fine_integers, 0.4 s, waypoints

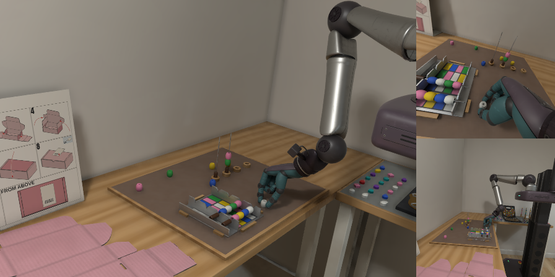R 418 76 29, 7 37 -93, 98 -17 0, 7, tips 15 30 125, 15 61 126, 6 44 74, -10 40 66, -21 40 59. Base. Camera -160 971 593, 63 -69 -35, -71 -69 9
41786,7555,2926,-21944,-18420,-4314,705,1485,3027,12464,1533,6100,12604,611,4364,7398,-986,4038,6591,-2110,3962,5917,0,0,0

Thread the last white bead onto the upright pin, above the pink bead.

41866,7577,3256,-21943,-18416,-4313,0,1686,4605,11953,1846,4554,11967,613,4379,7001,-985,4040,6193,-2110,3962,5617,-6,-4,0
